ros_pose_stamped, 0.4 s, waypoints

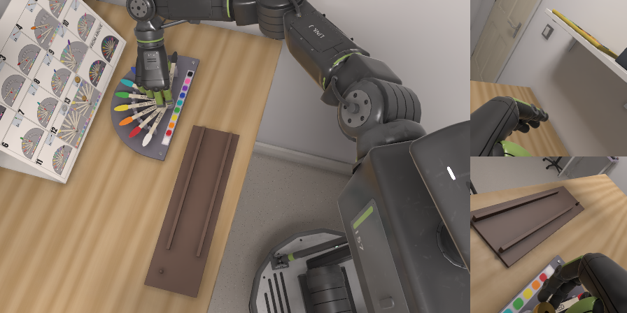R 385 -522 64, 0 1 -100, 13 99 1, 24, tips 15 27 124, 24 66 125, 6 66 125, -10 40 66, -21 39 60. L 492 129 412, 70 -62 -35, -65 -76 3, 96, tips 15 12 123, 21 -106 124, 4 -106 125, -13 -107 122, -28 -104 102. Base. Camera 309 59 1035, -6 -37 -93, -98 18 -1
right_pose: {position: {x: 0.3854, y: -0.5219, z: 0.0644}, orientation: {x: -0.066, y: -0.998, z: -0.005, w: 0.001}}
right_gripper: {position: 0.0243}
right_thumb: {thumb_x: 0.0149, thumb_y: 0.0269, thumb_z: 0.1241}
right_index: {index_x: 0.0238, index_y: 0.0661, index_z: 0.1250}
right_middle: {middle_x: 0.0061, middle_y: 0.0662, middle_z: 0.1251}
right_ring: {ring_x: -0.0098, ring_y: 0.0402, ring_z: 0.0661}
right_little: {little_x: -0.0215, little_y: 0.0388, little_z: 0.0598}
left_pose: {position: {x: 0.4919, y: 0.1290, z: 0.4118}, orientation: {x: 0.773, y: -0.276, z: 0.531, w: 0.211}}
left_gripper: {position: 0.0960}
left_thumb: {thumb_x: 0.0150, thumb_y: 0.0120, thumb_z: 0.1231}
left_index: {index_x: 0.0211, index_y: -0.1056, index_z: 0.1242}
left_middle: {middle_x: 0.0040, middle_y: -0.1062, middle_z: 0.1253}
left_ring: {ring_x: -0.0126, ring_y: -0.1069, ring_z: 0.1215}
left_little: {little_x: -0.0281, little_y: -0.1044, little_z: 0.1022}
base: {forward: 0.0000, left: 0.0000, turn_left: 0.000}

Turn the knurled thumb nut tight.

right_pose: {position: {x: 0.3853, y: -0.5224, z: 0.0647}, orientation: {x: -0.032, y: -0.999, z: 0.000, w: 0.005}}
right_gripper: {position: 0.0061}
right_thumb: {thumb_x: 0.0160, thumb_y: 0.0403, thumb_z: 0.1209}
right_index: {index_x: 0.0228, index_y: 0.0604, index_z: 0.1237}
right_middle: {middle_x: 0.0061, middle_y: 0.0601, middle_z: 0.1232}
right_ring: {ring_x: -0.0098, ring_y: 0.0402, ring_z: 0.0636}
right_little: {little_x: -0.0210, little_y: 0.0393, little_z: 0.0573}
left_pose: {position: {x: 0.4917, y: 0.1298, z: 0.4118}, orientation: {x: 0.773, y: -0.276, z: 0.531, w: 0.211}}
base: {forward: 0.0000, left: 0.0001, turn_left: 0.000}
